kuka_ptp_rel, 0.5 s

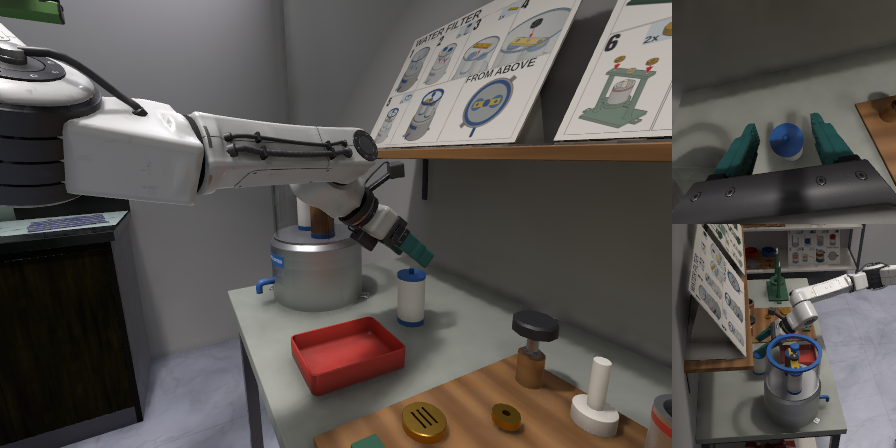R joints 73 58 -90 86 -147 44 35, 939 -215 139, 75 -13 -65, -17 -99 0, 68. Torso joints 519. Camera 522 -630 321, 52 83 -22, 84 -53 -3

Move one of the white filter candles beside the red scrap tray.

PTP_REL {A1 -0.72, A2 -0.55, A3 -0.05, A4 -1.30, A5 -0.77, A6 -0.78, A7 -0.21}
